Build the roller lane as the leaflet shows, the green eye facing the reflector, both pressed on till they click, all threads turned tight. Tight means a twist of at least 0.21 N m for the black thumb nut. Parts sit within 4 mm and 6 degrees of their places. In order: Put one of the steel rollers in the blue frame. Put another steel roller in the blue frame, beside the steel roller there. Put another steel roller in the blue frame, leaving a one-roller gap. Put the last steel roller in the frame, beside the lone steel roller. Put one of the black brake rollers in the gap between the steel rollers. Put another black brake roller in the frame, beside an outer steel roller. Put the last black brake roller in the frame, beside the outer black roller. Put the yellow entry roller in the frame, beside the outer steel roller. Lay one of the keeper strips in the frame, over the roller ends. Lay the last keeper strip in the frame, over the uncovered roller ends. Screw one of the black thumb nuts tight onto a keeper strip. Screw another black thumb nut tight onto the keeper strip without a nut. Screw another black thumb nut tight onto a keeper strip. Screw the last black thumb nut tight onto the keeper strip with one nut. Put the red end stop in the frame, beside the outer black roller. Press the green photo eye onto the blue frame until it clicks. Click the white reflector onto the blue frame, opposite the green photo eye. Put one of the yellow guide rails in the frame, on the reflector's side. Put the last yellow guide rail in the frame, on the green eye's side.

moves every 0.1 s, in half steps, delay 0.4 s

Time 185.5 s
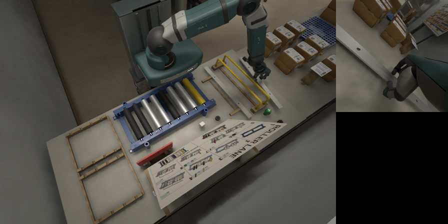C564 R637714409503599487596500526010t517527607i518564609m505540564e562584401

R500470500
R500484500
hold
hold
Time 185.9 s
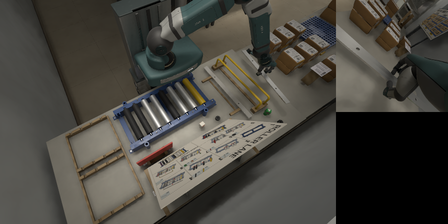C564 R637700409503599487596500526010t517528607i518565609m505540564e557575400

hold
R487494483502504499500
R472488466502510499500
R457482447504514501500
